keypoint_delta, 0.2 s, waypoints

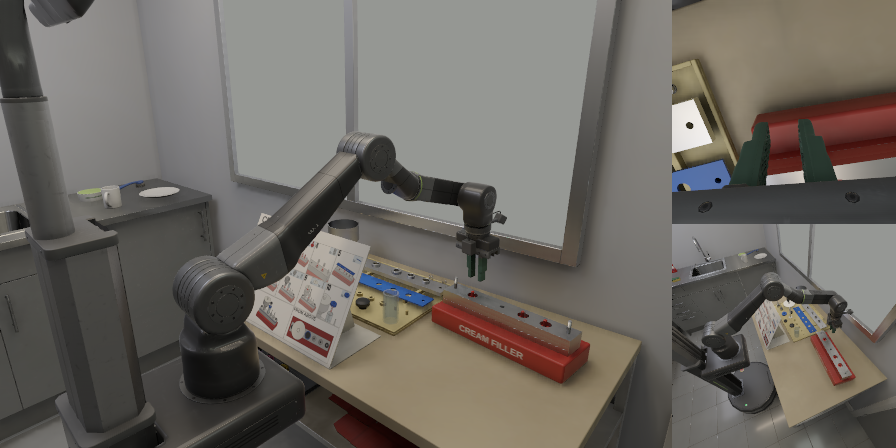R 377 550 1178, 7 100 4, 57 0 -82, 23. Base. Camera 665, -1 32 95, 100 2 0

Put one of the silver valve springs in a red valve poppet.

R478507549497500501504500506 B500500500
